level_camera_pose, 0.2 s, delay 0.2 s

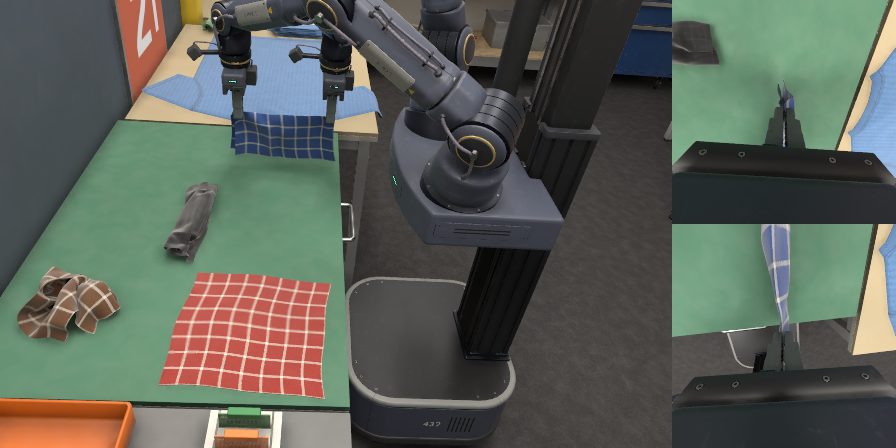R 30 564 1137, 0 100 8, -2 -8 100, 2. L -186 567 1134, 0 100 8, -2 -8 100, 3. Base. Camera 1443, 5 61 79, 100 -7 0
R507641534500600508498492600002 L454642533500600508498492600003 B500500500

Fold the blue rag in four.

R507641534500600508498492600001 L453642533500600508498492600000 B493500500
